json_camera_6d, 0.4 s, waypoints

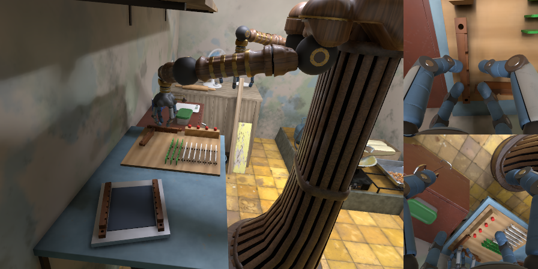R 209 -318 1565, -8 90 43, -22 40 -89, 157, tips 0 -89 179, 89 0 179, 0 88 179, -88 0 179. L -213 -71 1471, -7 90 42, 63 37 -68, 45, tips 0 32 179, 32 0 178, 0 -32 178, -32 0 178. Base. Camera 665, 8 -90 -43
{"right": {"position": [0.209, -0.318, 1.565], "rotation": [0.972, 0.168, -0.167, -0.222, 0.403, -0.888], "gripper": 0.157, "thumb": [0.000, -0.089, 0.179], "index": [0.089, 0.000, 0.179], "middle": [0.000, 0.088, 0.179], "ring": [-0.088, 0.000, 0.179]}, "left": {"position": [-0.213, -0.071, 1.471], "rotation": [0.775, -0.217, 0.594, 0.628, 0.371, -0.684], "gripper": 0.045, "thumb": [0.000, 0.032, 0.179], "index": [0.032, 0.000, 0.178], "middle": [0.000, -0.032, 0.178], "ring": [-0.032, 0.000, 0.178]}, "base": [0.000, 0.000, 0.000]}

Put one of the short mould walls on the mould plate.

{"right": {"position": [0.209, -0.318, 1.564], "rotation": [0.972, 0.168, -0.166, -0.222, 0.402, -0.889], "gripper": 0.158, "thumb": [0.000, -0.089, 0.180], "index": [0.089, 0.000, 0.179], "middle": [0.000, 0.088, 0.179], "ring": [-0.088, 0.000, 0.179]}, "left": {"position": [-0.217, -0.069, 1.488], "rotation": [0.772, -0.215, 0.598, 0.630, 0.384, -0.675], "gripper": 0.044, "thumb": [0.000, 0.032, 0.179], "index": [0.032, -0.001, 0.178], "middle": [0.000, -0.032, 0.178], "ring": [-0.032, 0.001, 0.178]}, "base": [0.000, 0.000, 0.000]}
